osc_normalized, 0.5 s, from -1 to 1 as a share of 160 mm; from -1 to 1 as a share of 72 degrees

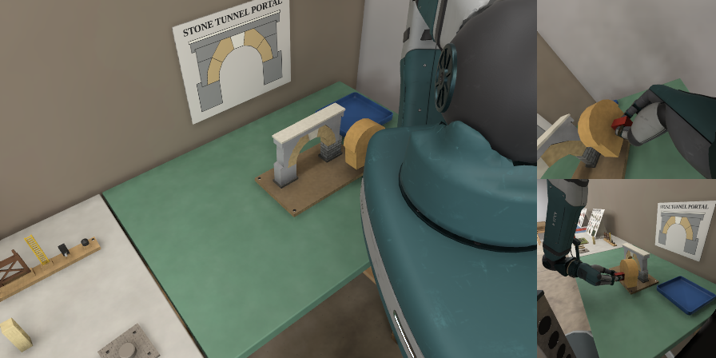R -1 -400 80, 40 -85 -33, -91 -41 -4, 2, tips 14 35 123, 16 59 125, 6 45 63. Base. Camera 255 247 655, -3 -73 -69, -99 9 -5

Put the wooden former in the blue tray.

[-0.255, -0.625, 0.005, -0.002, -0.001, -0.025, 1.00, 0.000, 0.000, 0.000, 0.000, 0.000, 0.000, 0.000, 0.000, 0.000, 0.000, 0.000, 0.000]
